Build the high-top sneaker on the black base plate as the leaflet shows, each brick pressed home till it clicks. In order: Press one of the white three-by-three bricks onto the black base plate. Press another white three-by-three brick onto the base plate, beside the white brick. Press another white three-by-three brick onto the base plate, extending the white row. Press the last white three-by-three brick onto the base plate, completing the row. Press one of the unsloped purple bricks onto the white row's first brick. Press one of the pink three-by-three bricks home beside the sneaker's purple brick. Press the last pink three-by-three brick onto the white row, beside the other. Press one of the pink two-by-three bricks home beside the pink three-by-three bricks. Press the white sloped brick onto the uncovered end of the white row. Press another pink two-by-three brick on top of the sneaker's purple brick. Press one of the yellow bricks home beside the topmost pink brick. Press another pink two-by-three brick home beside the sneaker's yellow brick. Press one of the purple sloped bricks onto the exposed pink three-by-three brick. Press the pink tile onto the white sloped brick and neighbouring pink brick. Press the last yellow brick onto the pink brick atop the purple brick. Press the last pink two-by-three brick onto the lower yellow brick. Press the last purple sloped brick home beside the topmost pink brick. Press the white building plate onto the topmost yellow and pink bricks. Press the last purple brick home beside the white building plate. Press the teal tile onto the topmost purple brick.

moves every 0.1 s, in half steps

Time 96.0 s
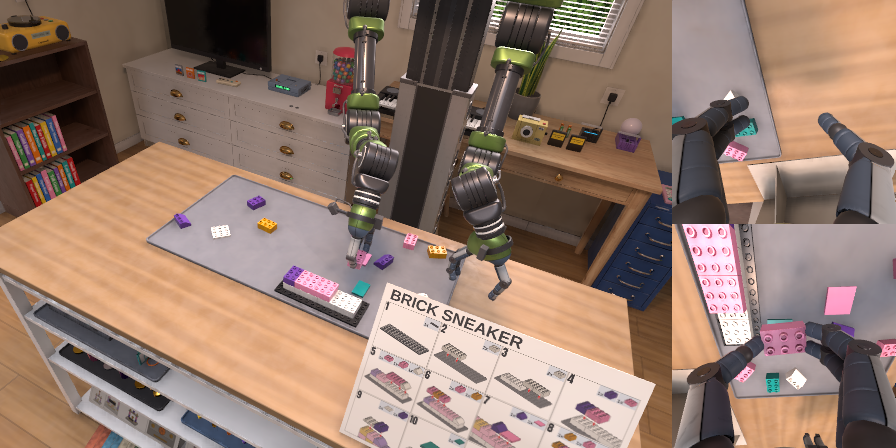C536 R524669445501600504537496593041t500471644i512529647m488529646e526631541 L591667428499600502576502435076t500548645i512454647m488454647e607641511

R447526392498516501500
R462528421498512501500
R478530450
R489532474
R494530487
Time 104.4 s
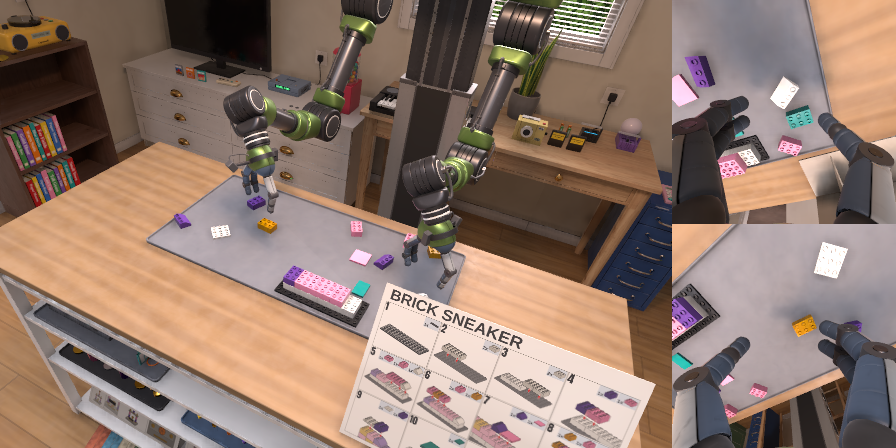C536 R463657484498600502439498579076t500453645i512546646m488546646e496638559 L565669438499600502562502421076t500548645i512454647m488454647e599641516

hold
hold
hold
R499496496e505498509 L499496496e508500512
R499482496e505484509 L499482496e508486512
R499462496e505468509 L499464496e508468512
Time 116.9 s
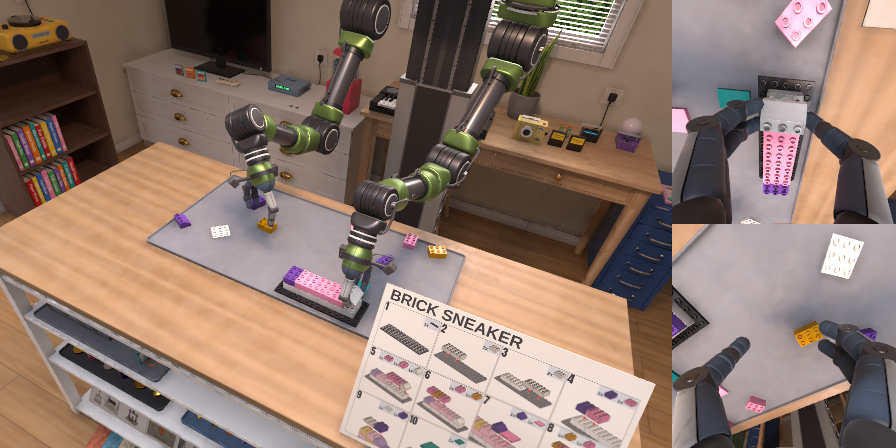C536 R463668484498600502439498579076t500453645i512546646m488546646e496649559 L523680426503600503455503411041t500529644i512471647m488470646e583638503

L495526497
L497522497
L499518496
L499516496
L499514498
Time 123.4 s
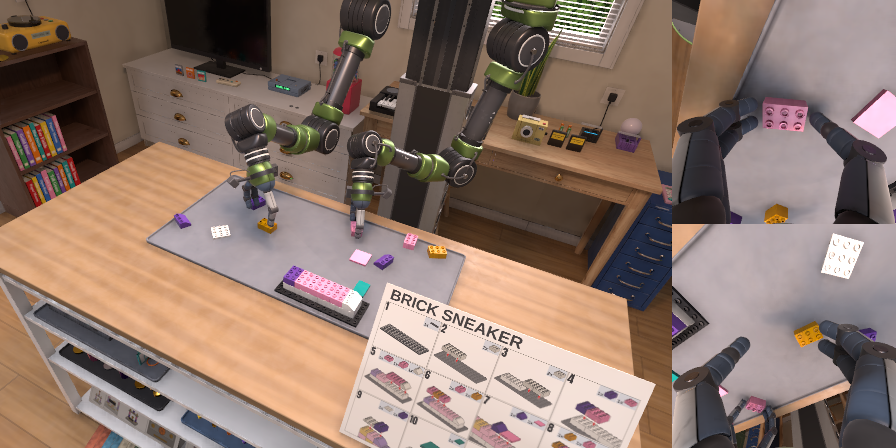C536 R463668484498600502439498579076t500453645i512546646m488546646e496649559 L529689503500600503502503400055t500537645i512464646m488464647e604661545

Lt500488500i500512500m500512500
Lt500497499i500502500m500503499
Lt500489496i500508498m500509497
L499506496t500479493i500515496m500516495
Lt500474491i500519494m500520494
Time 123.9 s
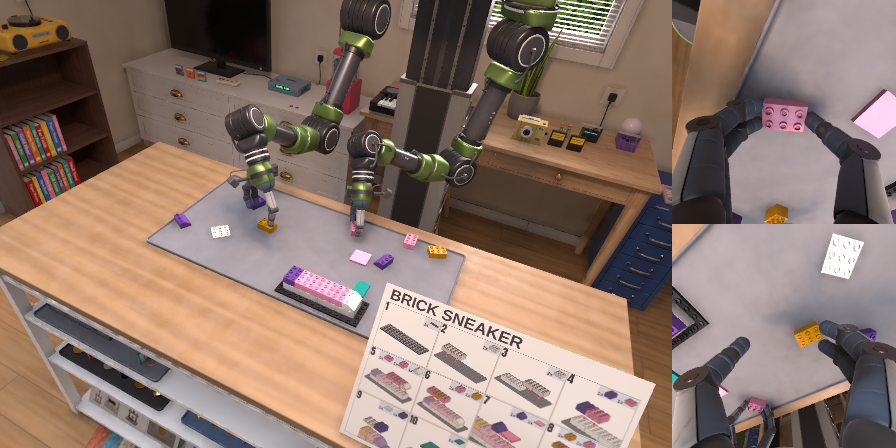C536 R463668484498600502439498579076t500453645i512546646m488546646e496649559 L529689503500600503502503400043t500530645i512470647m488470647e604661545

Li500519494
Li500521494m500522494
hold
L499494496
L495478491
L482458472500504500500
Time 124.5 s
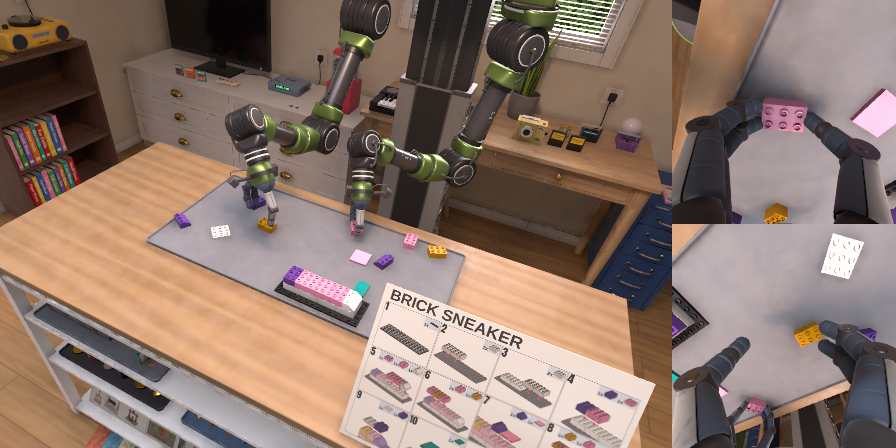C536 R463668484498600502439498579076t500453645i512546646m488546646e496649559 L529688502500600503502503400041t500529644i512471646m488471647e603661545

L461440442500512500500
L438432409500520500500
L418434384500524500500
L407446366500528500500
L401456359500532500500
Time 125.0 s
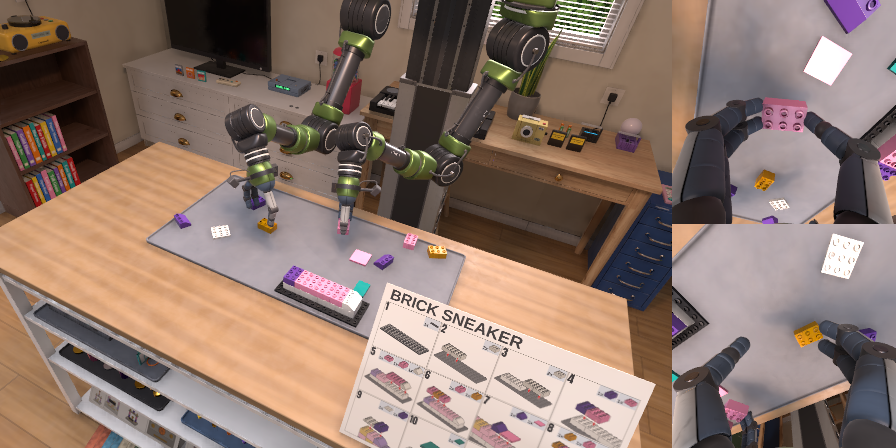C536 R463668484498600502439498579076t500453645i512546646m488546646e496649559 L516675485501600503489503401041t500529644i512471646m488471647e587654534

L400468356500534500500
L399474354499536502500
L402484355499536502500
L403494361499536502500
L418506384499530502500
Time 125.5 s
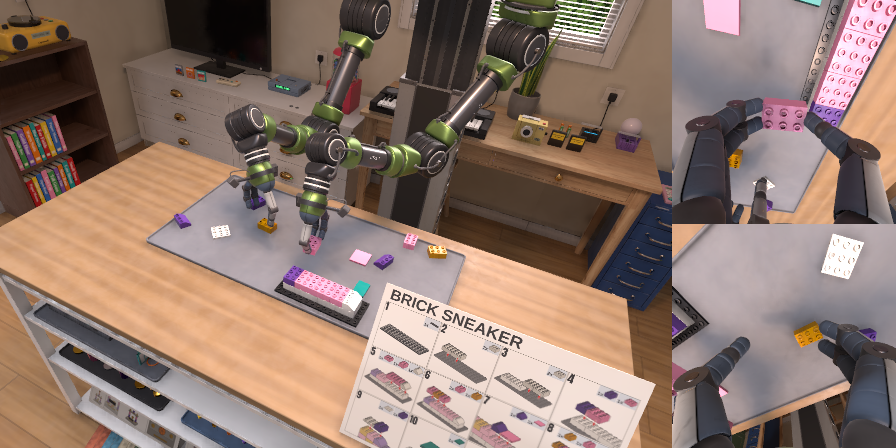C536 R463668484498600502439498579076t500453645i512546646m488546646e496649559 L498669459502600503467504406041t500529644i512471646m488471647e569635515

L439516413499522502500
L462524446499514502500
L480528472
L490528488
L496524495
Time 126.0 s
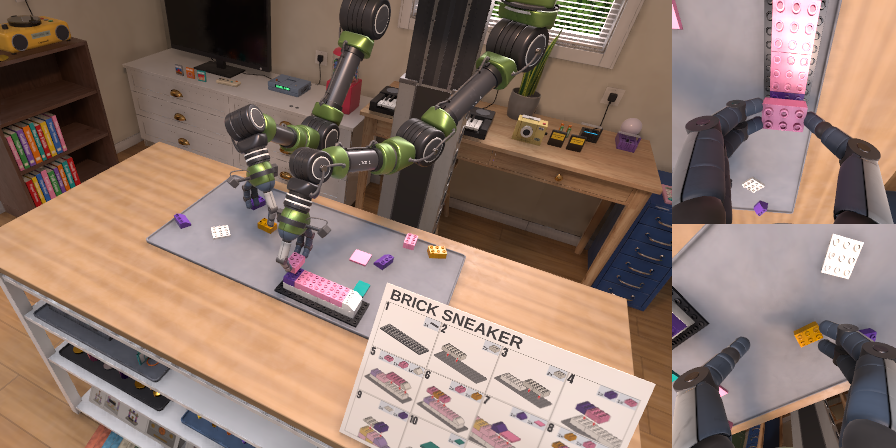C536 R463668485498600502439498579076t500453645i512546646m488546646e496649559 L488672445502600503455504411041t500529644i512471646m488471647e563624507

L498518494
hold
hold
hold
hold
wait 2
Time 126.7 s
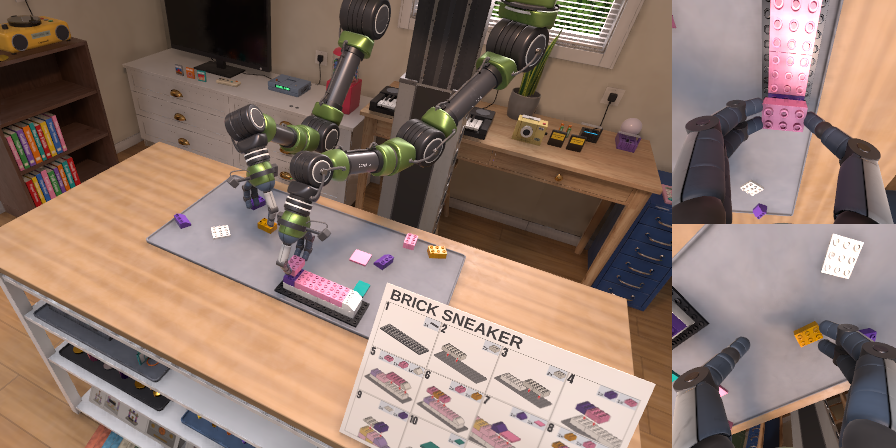C536 R463668484498600502439498579076t500453645i512546646m488546646e496649559 L488674444502600503455503411041t500529644i512471646m488471647e563624507

hold
L496504495
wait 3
L498510494502500499500
L498516492501502498500
L498518492
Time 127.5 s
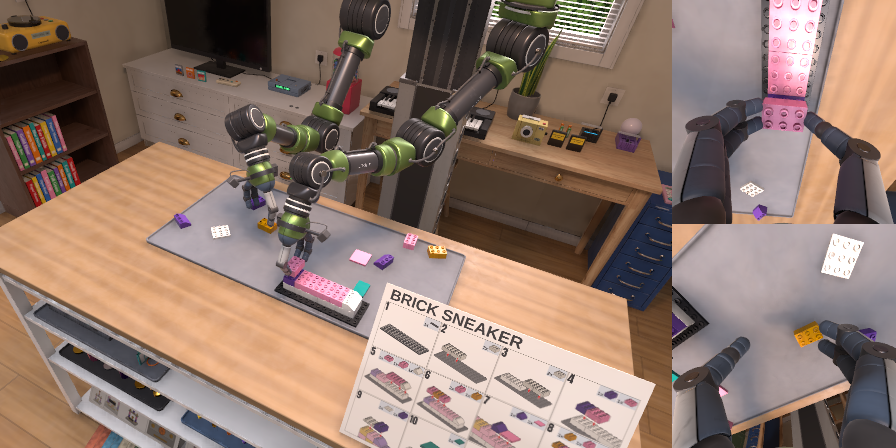C536 R463668485498600502439498579076t500453645i512546646m488546646e496649559 L488675444503600503454504411041t500529644i512471646m488471647e563624507

L496516493
L496514493
L496514495
L496512495
L499512496
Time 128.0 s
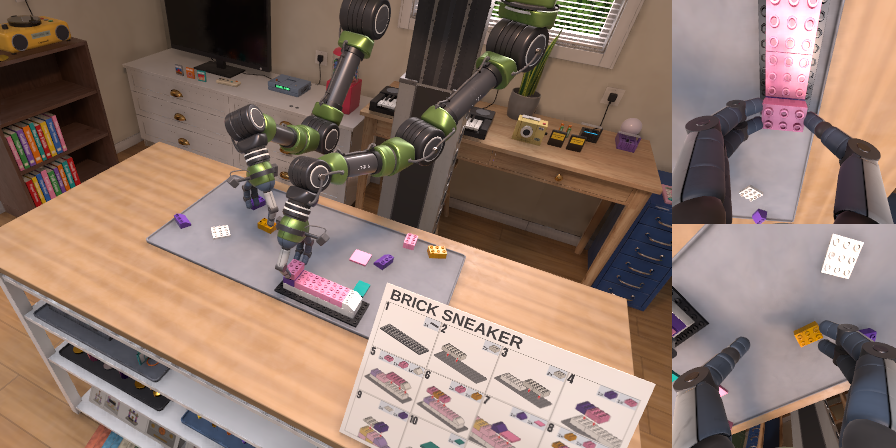C536 R463668485498600502439498579076t500453645i512546646m488546646e496649559 L488677444503600503454504411041t500529644i512471646m488471647e562623507

L499514496
L501516496502500499500
L496522495
L494528493504500499500
L496534493
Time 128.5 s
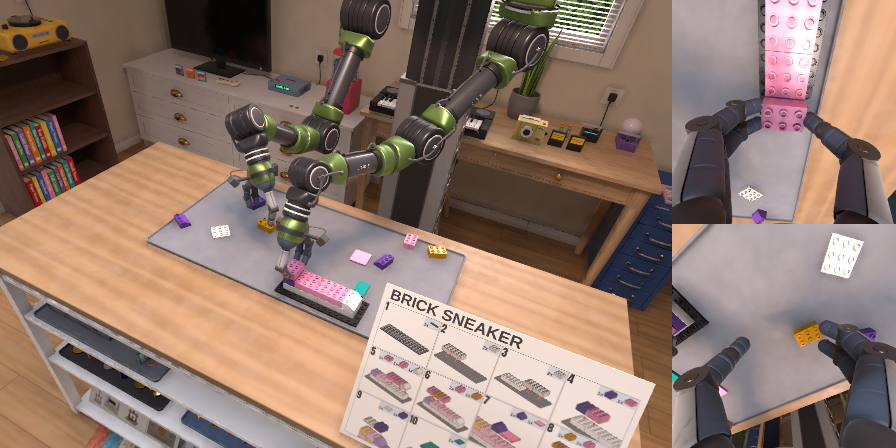C536 R463668485498600502439498579076t500453645i512546646m488546646e496649559 L488677444503600503454504411041t500529644i512470646m488471647e562622506

L498538494
hold
L499530496498500501500
L499520496
L499510496499500498500
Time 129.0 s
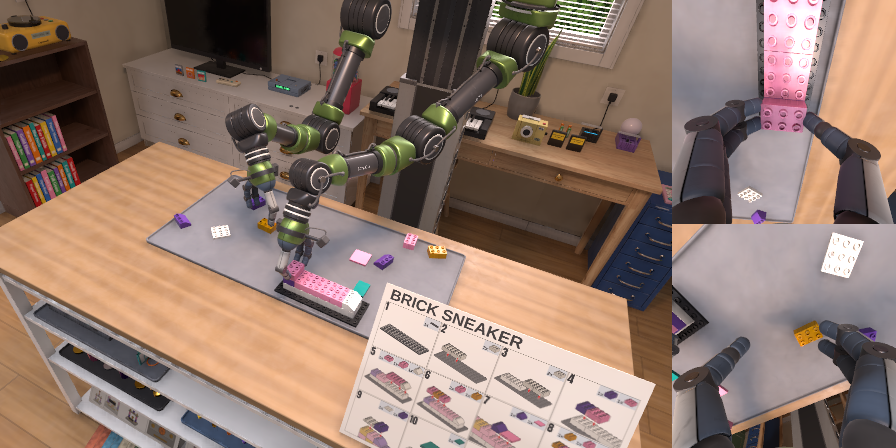C536 R463668485498600502439498579076t500453645i512546646m488546646e496649559 L488678444502600503454504411041t500528644i512470646m488470646e562622506

L499508496
hold
hold
hold
L499508496t500487497i500511498m500511498
L499506496t500499500i500500501m500500501
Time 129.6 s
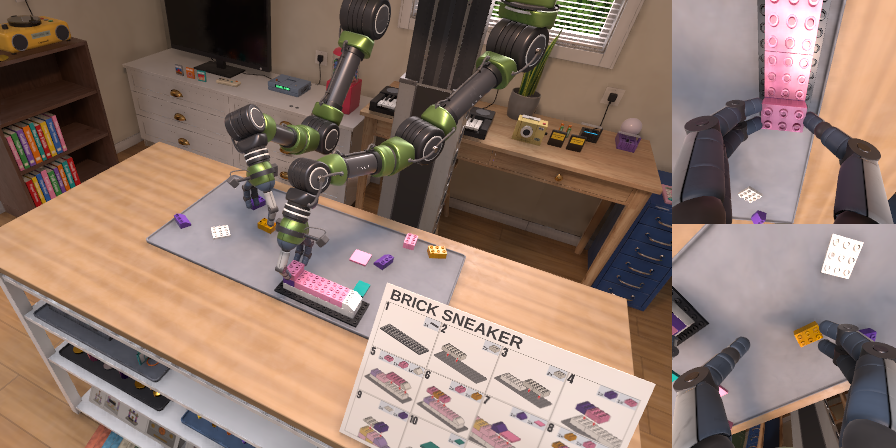C536 R463668485498600502439498579076t500453645i512546646m488546646e496649559 L488678444503600503454504411041t500529644i512470646m488470647e562623506

R501504496 Lt500501500i500498500m500498500
L499502496t500502500i500497500m500497500
L507492494500498500500t500503500i500496500m500496500
L520478488500496500500t500508500i500492500m500492500
L552466477500488500500t500518501i500487500m500486500
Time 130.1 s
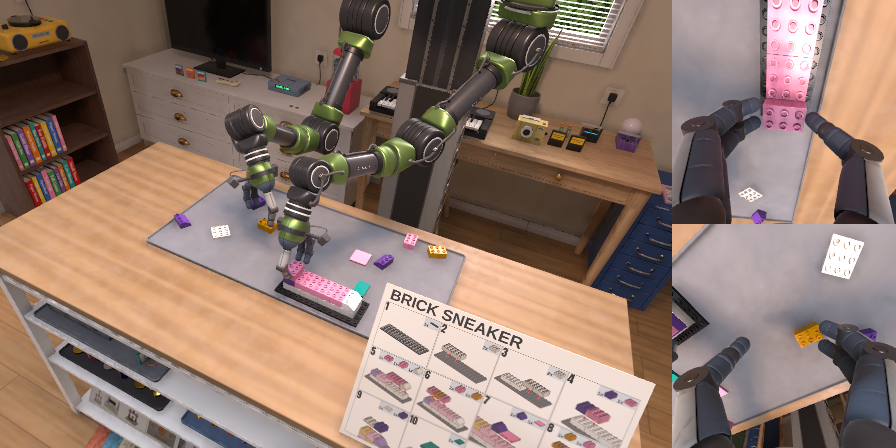C536 R463668484498600502439498579076t500453645i512546646m488546646e496649559 L489676444503600503455504411051t500533645i512465647m488465647e563624507

L586458466500480500500t500515501
L621462456500472500500t500509501i500492500
R503502495 L640468451500466500500
R513498496502496499500 L652476448500464500500
R532492495500494500500 L653480445502462499500
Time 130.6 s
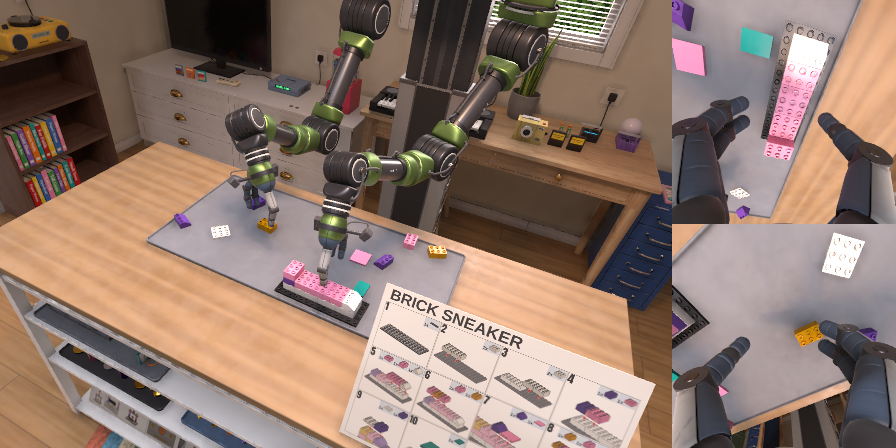C536 R463668484498600502439498579076t500453645i512546646m488546646e496649559 L512668436502600503473503404076t500547646i512454647m488454647e575635506

R567492496500486500500 L655484445502460499500
R602494495500480500500 L657488444502458499500
R633498494500472500500 L657492446499458498500
R650500494502468499500 L657492444499458498500
R656504494502466499500 L655494445499458498500
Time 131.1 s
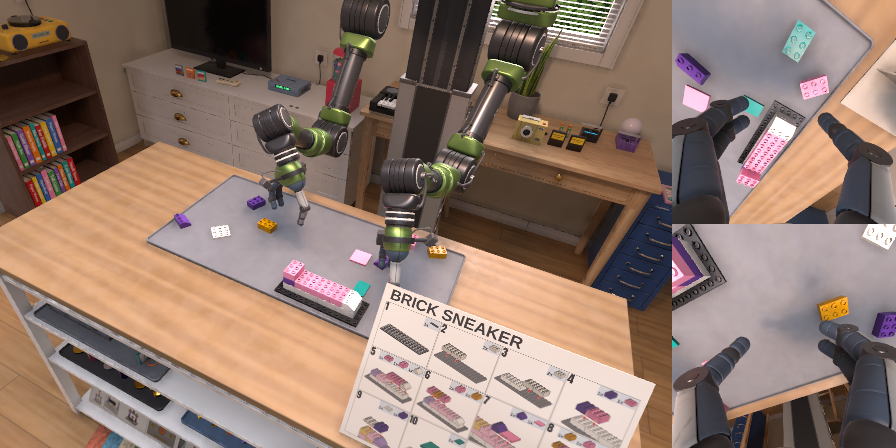C536 R484666484498600501428497569076t500453645i512546646m488546646e505653560 L545664425500600504502504400076t500547646i512454647m488454647e589642503

R659508496501464498500 L655496445500458500500
R659510496499464498500 L655498447499456498500
R659512496499462498500 L655498445499456498500
R659514496499462498500 L653500447499456498500
R659516496501462498500 L653502445499456498500
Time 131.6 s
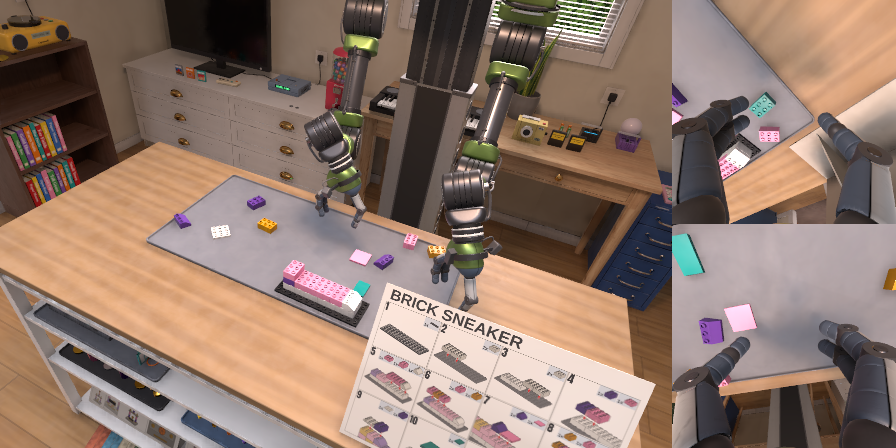C536 R514667483497600501414497550076t500453645i512546646m488546646e517655562 L574663415499600503530503405076t500547646i512454647m488454647e602643499

R659516496501462498500 L653502447499456498500
R659516496501462498500 L653502445499456498500
R659518496499464498500 L655504445499458498500
R657520496499464498500 L655506445499458498500
R657522496499464498500 L653508447499458498500
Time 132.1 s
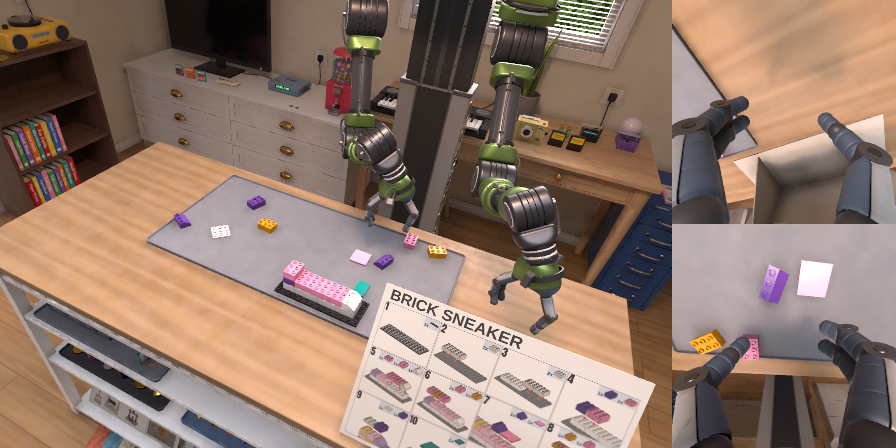C536 R551670483497600501403497523076t500453645i512546646m488546646e528655560 L610663404498600503560503420076t500547646i512454647m488454647e613641492

R655524497499466498500 L652508448498458499500
R648526496499468498500 L644512450498462499500
R634530496499472498500 L632514453498466499500
R603530496499478498500 L602518463499474498500
R568528498499486498500 L570518474499482498500
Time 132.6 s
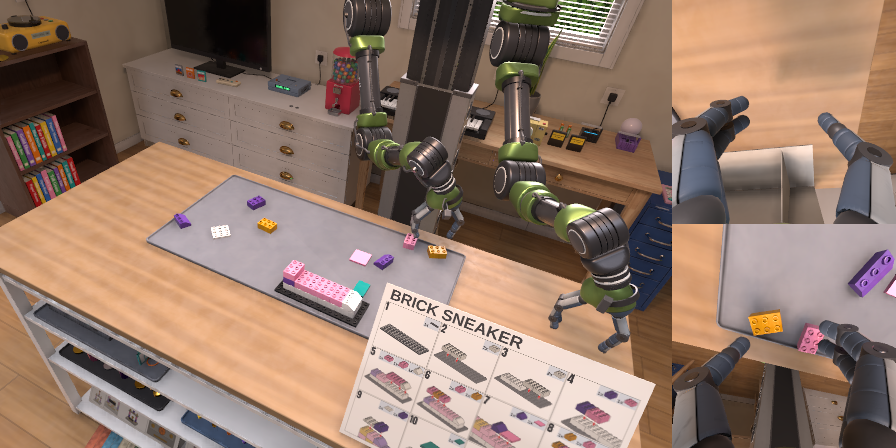C536 R579675482497600500400497502076t500453645i512546646m488546646e539652556 L638665395498600502578503438076t500547646i512454647m488454647e625634484

R533520499 L535514484499490498500
hold
L501504496
R499504498
hold
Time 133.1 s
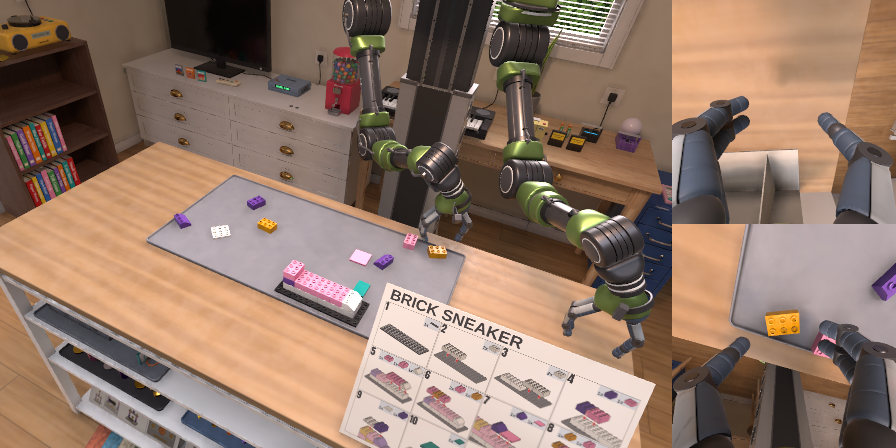C536 R585678482498600500400498497076t500453645i512546646m488546646e541651556 L644667392498600501582502443076t500547646i512454647m488454647e627633483

hold
R499514496t500506500i500495500m500495500
R497526497500498500500
R497540497i500495500m500495500
R497546497t500505500i500495500m500495500
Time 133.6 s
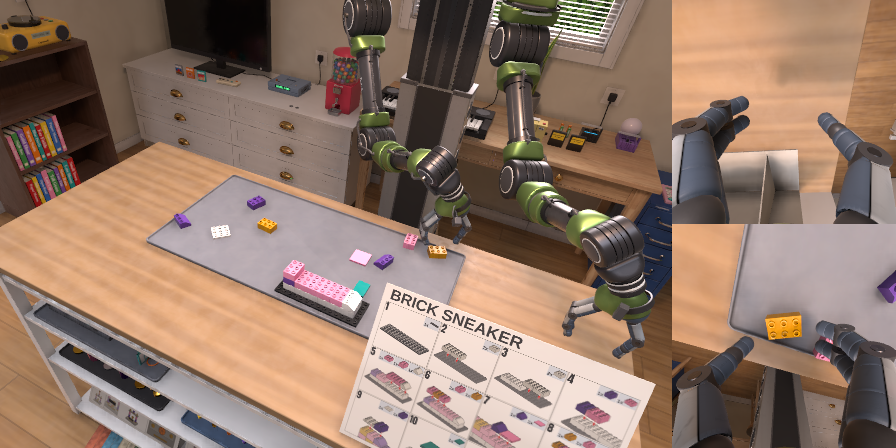C536 R586680482498600500400498497068t500457645i512543646m488542646e540652557 L645667392498600501582502442076t500547646i512454647m488454647e627633483

R498546499t500501500i500499500m500499500
R499544498t500508500i500494500m500494500
R498534499t500502500i500497500m500497500
R498526499t500508500i500494500m500494500
Rt500499500i500499500m500499500
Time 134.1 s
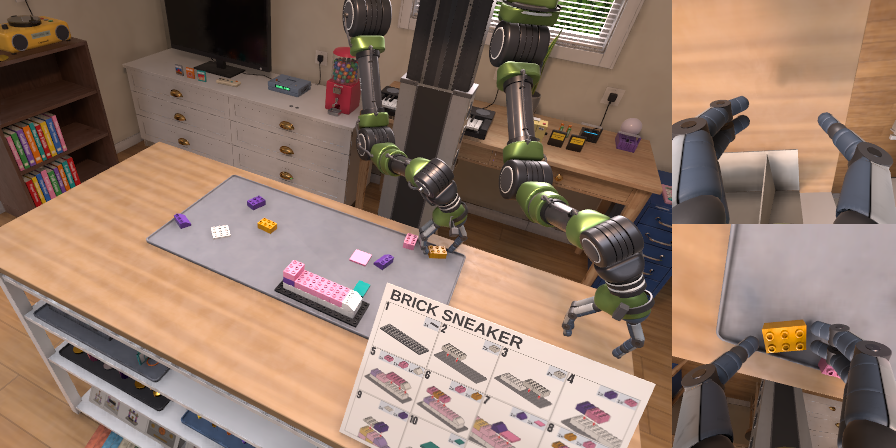C536 R586688482498600500400498497056t500463645i512537646m488537646e540653558 L644667392498600501582502442076t500547646i512454647m488454647e627633483

hold
hold
Rm500501500
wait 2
Rt500508500i500492500m500492500
Rt500512500i500488500m500488500
Rt500512500i500488500m500488500
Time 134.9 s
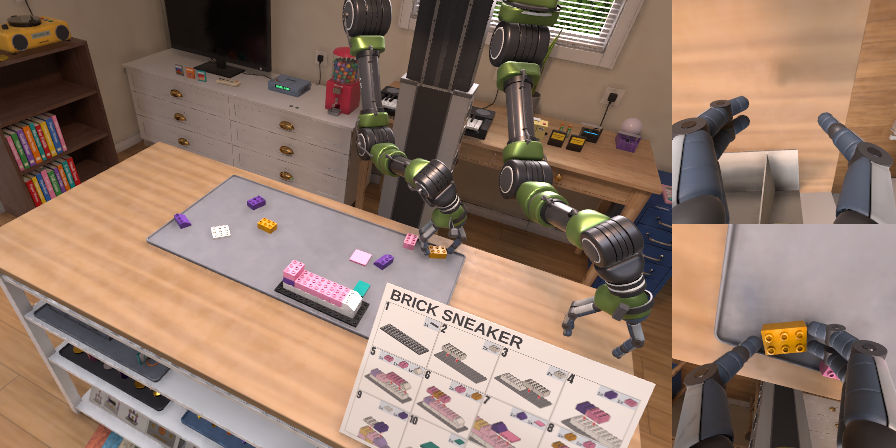C536 R586689482498600500400498497046t500468645i512531647m488531647e540653558 L644667392498600501582502442076t500547646i512454647m488454647e627633483

Rt500503500i500498500m500498500
Rt500511497i500492498m500492498
Rt500521492i500485495m500485495
Rt500525490i500480494m500480494
Rt500524491
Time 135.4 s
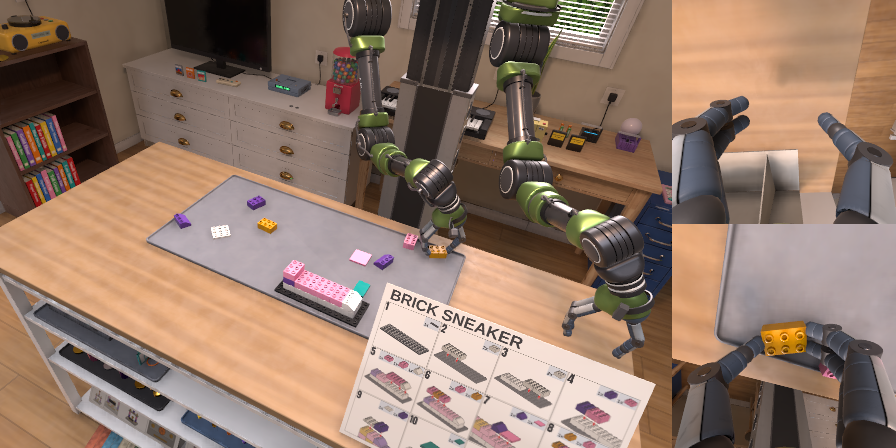C536 R586689482498600500400498497042t500471644i512530646m488530646e540653558 L644667392498600501582502442076t500547646i512454647m488454647e627633483

Rt500525492i500478494m500478494
Rt500524492
R498498494497498497500
R497486490488494493500
R488472478475480490500
R471456464459456488500
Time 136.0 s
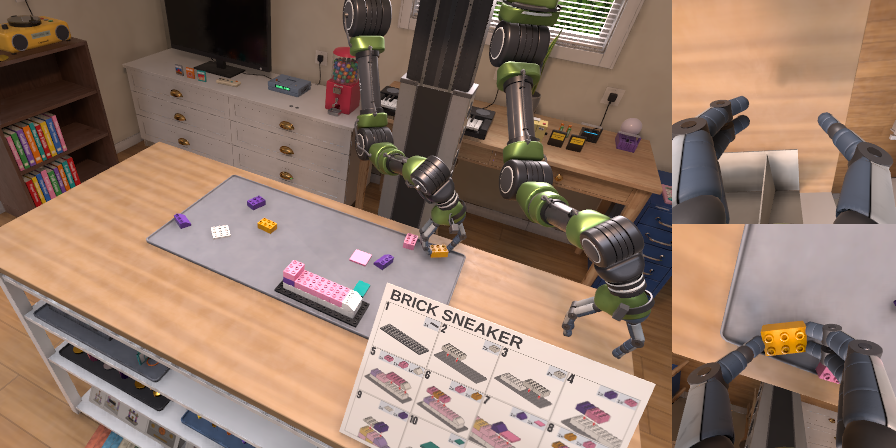C536 R585686480501600491400501490041t500471644i512530646m488530646e539653559 L645667392498600501582502442076t500547646i512454647m488454647e627633483

R453450451446432494500
R438454440438416503500
R430460436431408515500
R427466433430408526500
R426470433428410539500
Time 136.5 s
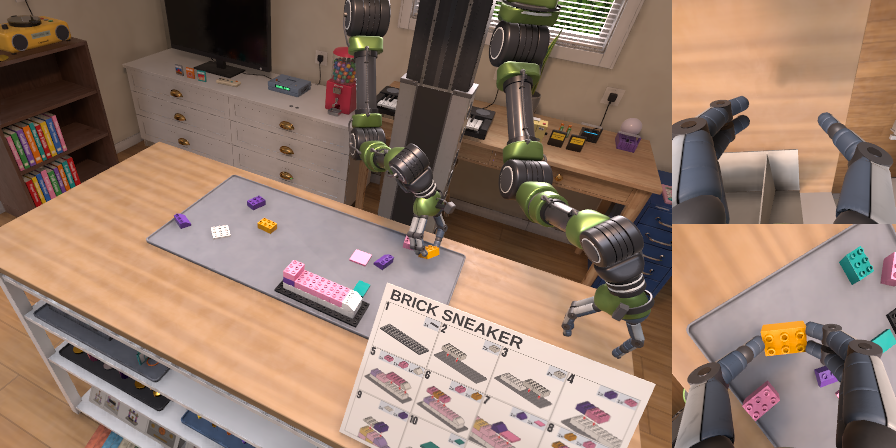C536 R573676467513587452424477439041t500471644i512530646m488530646e534654560 L644667392498600501582502442076t500547646i512454647m488454647e627633483

R424474434428416549500
R420478435434418562500
R416480438441422572500
R414482443452424582500 L491498498
R409482448465428591500 L477490500500502500500
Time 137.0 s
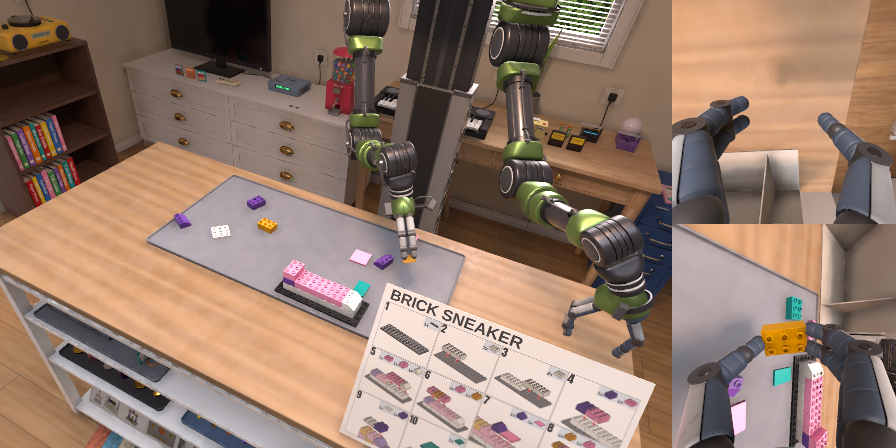C536 R556670454514565426488427433041t500471644i512530646m488530646e532654560 L644666393498600501582502442076t500547646i512454647m488454647e627633483

R407484455481428595500 L448482506500508500500
R405486464498428598500 L411478514500516500500
R405490472516424595500 L377476522500522500500
R405492479529422591500 L352478528502526499500
R408492482538418585500 L338480530502528499500
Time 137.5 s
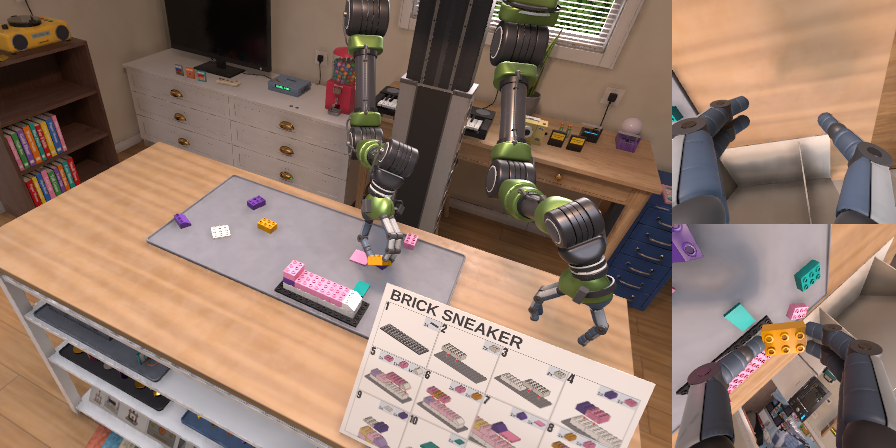C536 R536668447508575435568448448041t500471644i512530646m488530646e532650552 L623661397499600501574502432076t500547646i512454647m488454647e619635486

R408492484544414577500 L332482532500530500500
R411492485546408570500 L332486532501530502500
R411494485548402561500 L332488532501532502500
R412496483545396552500 L332490530502530501500
R412498481545392543500 L330492530502530499500
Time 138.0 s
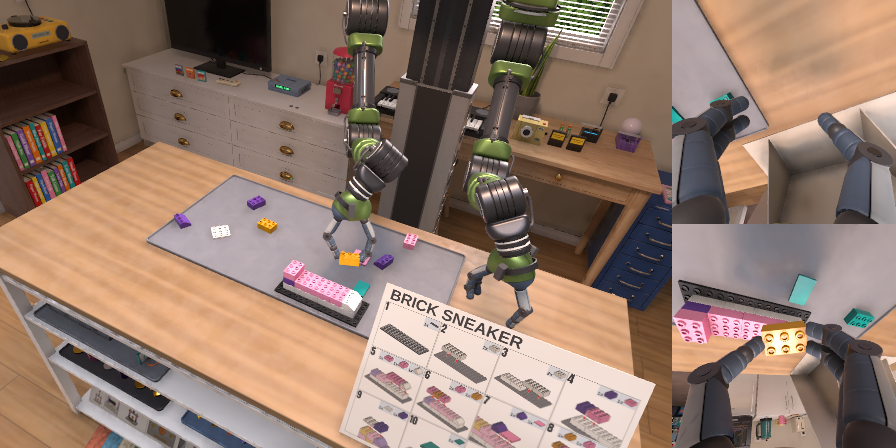C536 R518666445503594467600497502041t500471644i512530646m488530646e529644543 L589658404499600502557502418076t500547646i512454647m488454647e605637490

R411500479543388534500 L330494530500530500500
R411502477540384526500 L331498532500532500500
R413506476534386520500 L334502531501530502500
R416510475528390513500 L343504531501528502500
R430514478522406506500 L368510524501522502500
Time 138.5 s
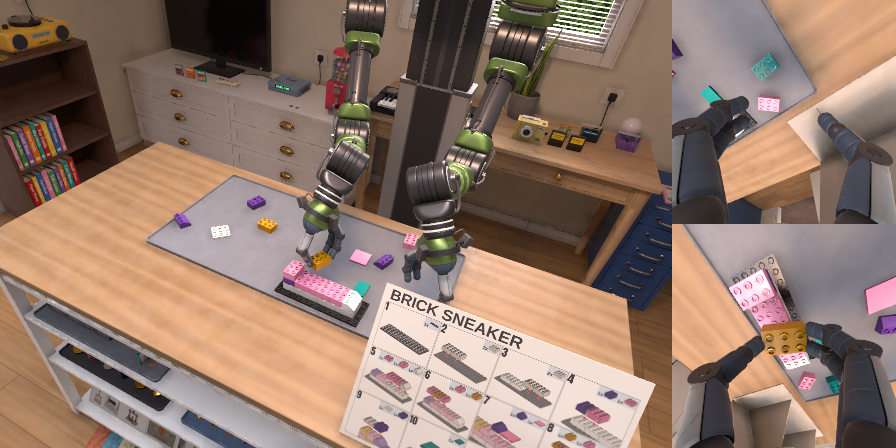C536 R501667442501600497567501574041t500471644i512530646m488530646e520639537 L555657411499600502538502408076t500547646i512454647m488454647e590633492

R447516481517428502500 L403516517500516500500
R468520488510454499500 L440516508500510500500
R485524492 L469514502
R495526495
R499522496
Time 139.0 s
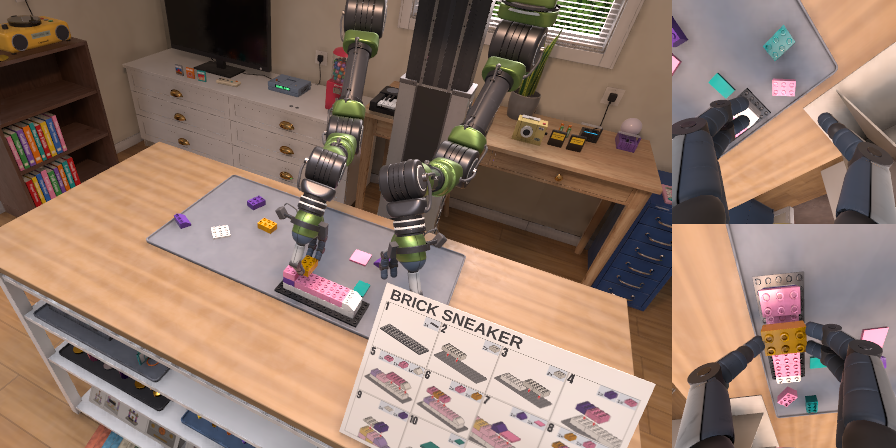C536 R496670440501600503545496589041t500471644i512530646m488530646e514636534 L545659413500600502533502405076t500547646i512454647m488454647e584631494

R499516498
hold
hold
hold
hold
R495512495502500499500
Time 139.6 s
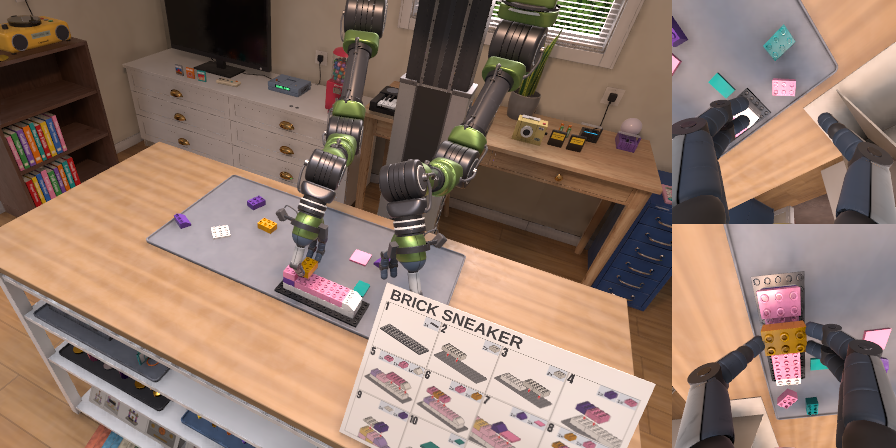C536 R496671441501600503545497589041t500471644i512530646m488530646e515636535 L545659413499600502533502405076t500547646i512454647m488454647e584631494

R493522496504502499500
R491530496
R493532496
R495526497
R497520497
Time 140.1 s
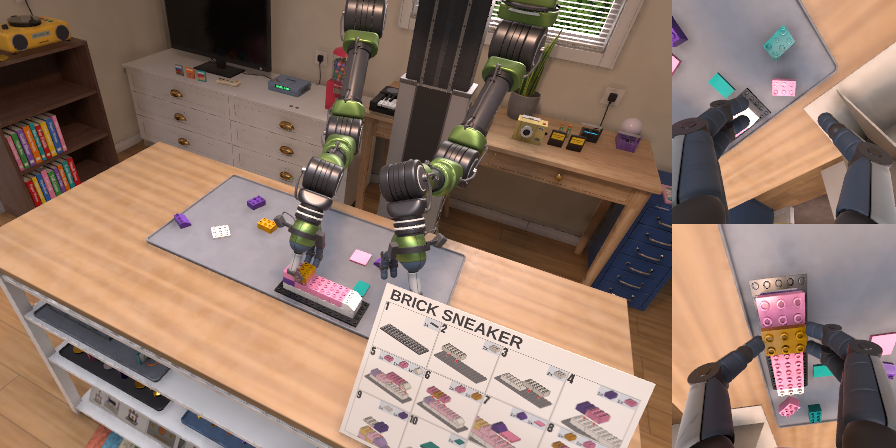C536 R494676440502600505546495589041t500471644i512530646m488530646e514636535 L545659413499600502533502405076t500547646i512454647m488454647e584631494

R497516497t500523493i500477493m500477493
R497514497
R499514498
R499516498
R499520496502500499500 L497504497
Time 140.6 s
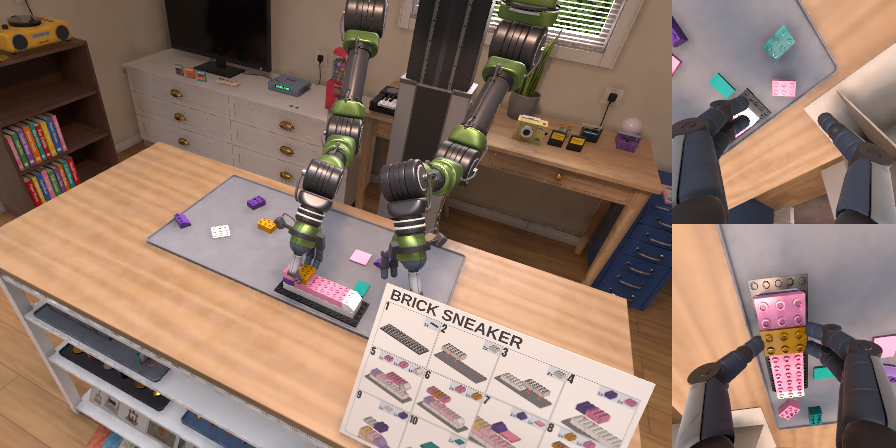C536 R495677441502600504546495589041t500471644i512529646m488530646e514637535 L545659413499600502533502405076t500547646i512454647m488454647e584631494

R496526493
R496532493503500497500
R499536496
R499534496500500500500
Rt500525491i500479494m500479494
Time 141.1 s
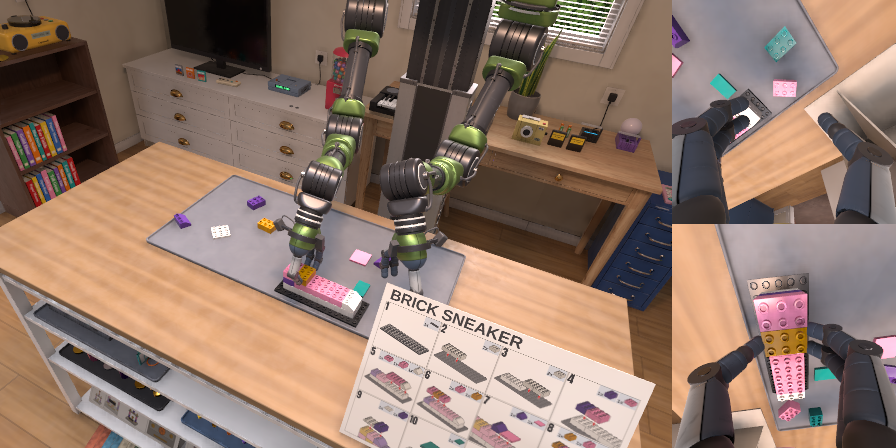C536 R494678440502600504546495589041t500472644i512530646m488530646e514636534 L545659414499600502533502405076t500547646i512454647m488454647e584631494

R499518498
R499508498
R499506498
hold
hold
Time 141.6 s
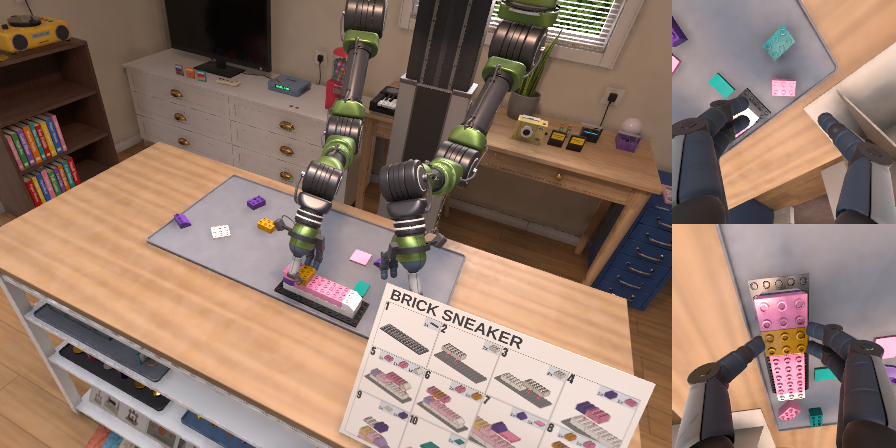C536 R494678440502600505545495589041t500472644i512530646m488530646e514636535 L545659413499600502533502405076t500547646i512454647m488454647e584631494

hold
R499506496t500512497i500489498m500489498 L497520497
Rt500501500i500500501m500500501 L497542497
R499504496t500499500i500502500m500502500 L497574497
R499502496t500498500i500503500m500503500 L499596496
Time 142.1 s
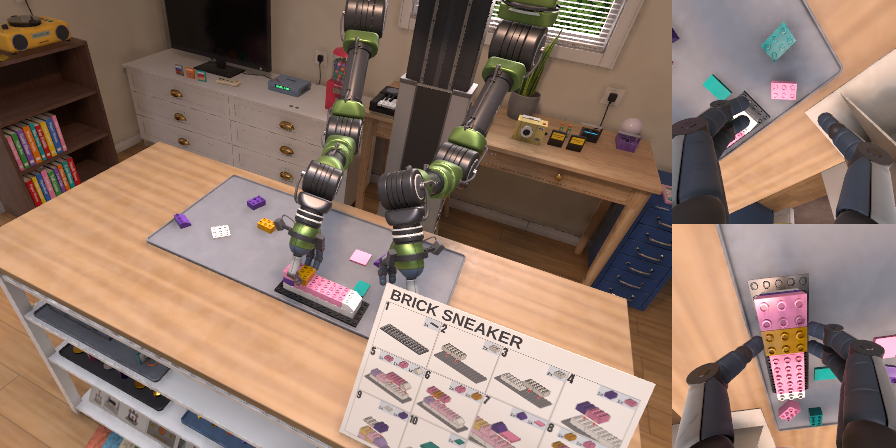C536 R494678440502600505546495589045t500470644i512532647m488532647e514636535 L545666413500600502533502405076t500547646i512454647m488454647e585632495

R494492500498508501500t500497500i500503500m500503500 L499596496
R488480503496518501500t500491501i500508500m500508500 L499576496
R474472511494540502500t500483501i500513500m500513500 L497548497
R461470517492560500500t500485501
R450474522489574499500
